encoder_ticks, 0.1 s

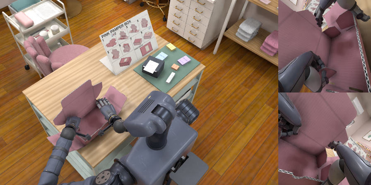R joints 18 20 -57 117 -36 -89 65, 491 -89 914, 44 -16 -88, 87 -17 47, 96, tips 15 -34 110, 21 126 110, 4 127 112, -13 127 108, -29 121 88. L joints 50 40 -73 101 40 -40 8, 554 74 882, 28 -1 -96, -56 81 -17, 0, tips 16 -38 104, 19 -52 108, 7 -46 62, -10 -43 56, -22 -42 51. Torso joints 752. Base. Camera -181 371 2233, 39 -44 -81, -72 -69 3
2252,2272,1400,3382,1642,1035,2784,96,15,-34,110,21,126,110,4,127,112,-13,127,108,-29,121,88,2619,2500,1216,3197,2507,1587,2140,0,16,-38,104,19,-52,108,7,-46,62,-10,-43,56,-22,-42,51,752,0,0,2048

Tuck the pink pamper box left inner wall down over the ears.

2277,2260,1414,3355,1688,1030,2774,96,17,-32,111,21,126,110,4,127,111,-13,127,107,-29,122,87,2613,2493,1206,3171,2516,1602,2127,0,21,-60,90,24,-30,90,7,-45,62,-10,-44,55,-21,-42,51,752,0,0,2048
